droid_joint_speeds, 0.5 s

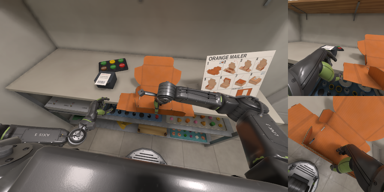R joints 67 25 -84 115 52 -94 85, 372 -25 894, -33 0 -94, 94 3 -33, 58, tips 17 30 126, 21 105 124, 3 101 124, -13 107 122, -28 104 102. L joints 42 81 -108 134 -62 -67 168, 361 260 915, 67 -48 -57, -74 -50 -45, 29, tips 15 -17 125, 15 -77 125, 6 -43 74, -10 -40 66, -21 -39 60. Torso joints 448. Base. Head 8 54. Camera 90 12 1408, 59 8 -80, 14 -99 0

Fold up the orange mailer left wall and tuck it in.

[0.00, 0.00, 0.00, 0.00, 0.00, 0.00, 0.00, 0.39, 0.000, 0.000, 0.000, 0.000, 0.000, 0.000, 0.000, -0.004, 0.000, 0.000, 0.000, 0.000, 0.000, 0.000, 0.000, 0.06, -0.17, -0.15, -0.18, -0.04, -0.09, 0.08, 0.70, 0.000, 0.000, 0.000, 0.000, 0.000, 0.000, 0.000, 0.000, 0.000, 0.000, 0.000, 0.000, 0.000, 0.000, 0.000, 0.000, 0.000, 0.000, 0.000, 0.00, 0.00]
